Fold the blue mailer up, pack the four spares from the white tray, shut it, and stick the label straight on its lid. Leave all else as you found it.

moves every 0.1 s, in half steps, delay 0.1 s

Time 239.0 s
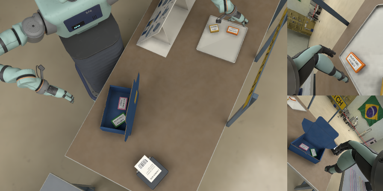C572 R394828349513599495592486463050t513508604i517570605m504571605e297793382 L608893473509597524407500536078t513506605i518415606m504415606e531805498

hold
hold
L496498499
hold
hold
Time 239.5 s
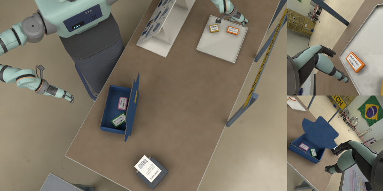C572 R394829349513599495592486463050t513508604i517570605m504571605e297793382 L608893473509597524407500536078t513506605i518415606m504415606e531805498

hold
L491522486
L483548473
L485550479t500496501i500501500m500501500
L491540489t500499500i500500499
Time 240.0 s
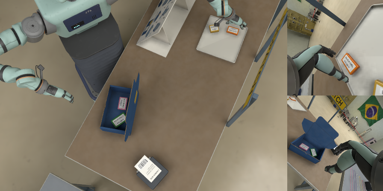C572 R394829349513599495592486463050t513508604i517570605m504571605e297793382 L606900469509597524407500536078t513506605i518415606m504415606e532810494

L494532495t500498501i499500500
L496526499t500494501i500502501m500502500
L497514500t500501500i500501500m500501500
Li500500499
Lt500504499i500501500m500499500
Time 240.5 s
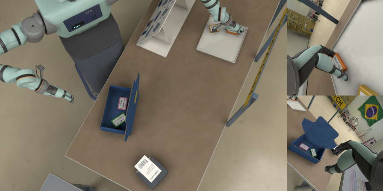C572 R394828349513599495592486463050t513508604i517570605m504571605e297793382 L605908468509597524407500536072t513503605i518417606m504417605e532814491

Lt500501499i500497499m500502500
Lt500497500i500499499m500505500
Lt500496500i500498499
Lt500496500i500499499m500505500
Lt500497500i500498499m500505500
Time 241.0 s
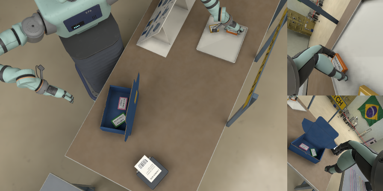C572 R394829349513599495592486463050t513508604i517570605m504571605e297793382 L605908468509597524407500536068t513502605i517419607m504421605e532814491

Lt500497500i500498499m500505500
Lt500497500i501493498m500505500
Lt500498500i500495499m500500499
Lt500494501i500499500m500501500
Lt500491501i500504501
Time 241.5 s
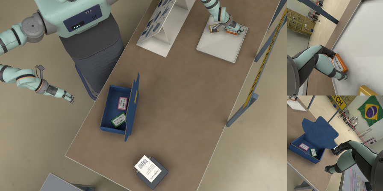C572 R394829349513599495592486463050t513508604i517570605m504571605e297793382 L605908468509597524407500536066t513500605i517417606m504424605e532814491

L499494502t499493501m500503500
L499476502t499494500i500504501m500505500
L496456502i500502500m500506499
L496446502i500501500
L497448500
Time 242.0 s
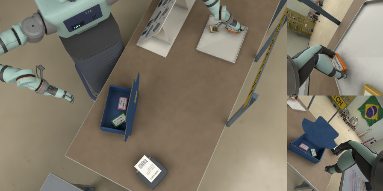C572 R394829349513599495592486463050t513508604i517570605m504571605e297793382 L606902469509597524407500536062t513498605i517421607m503424605e532809495

L497468500t500492500i500499500
L497488500m500504500
hold
hold
L477456491
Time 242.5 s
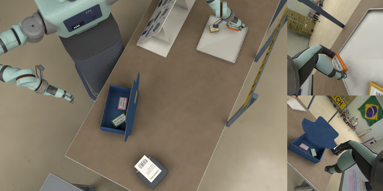C572 R394829348513599495592486463050t513508604i517570605m504571605e297793382 L605897468509597524407500536062t513497605i517420607m503423605e531807496

L454414481i500502500m500506500
L445400480
L445402480
L447404478
L448404477m501507499
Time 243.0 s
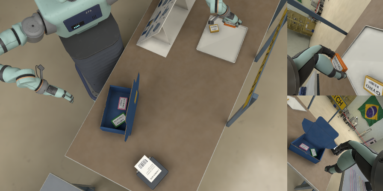C572 R393828349513599495592486463050t513508604i517570605m504571605e297793382 L594875463510597524407501536062t513497605i517422607m503423605e524795512

L448404477
L448404477
L443404476
L437410474500502500500e489502519
L426432469502504501500
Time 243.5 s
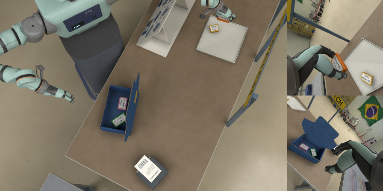C572 R394829349513599495592486463050t513508604i517570605m504571605e297793382 L579850457510597524407501536062t513497605i517422607m504424605e519793521

L414456462500506503500
L403478456499510502500
L399494456500512500500
L399500456502510501500
L399502456500510503500
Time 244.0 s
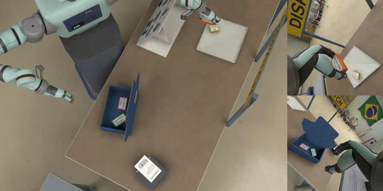C572 R394829349513599495592486463050t513508604i517570605m504571605e297793382 L555842446512596523410501544062t513497605i517422607m504424605e519792520

L399504456499510502500
L399502456499512502500
L399502456500512503500
L402502458500510503500
L424500469500508500500e518488439
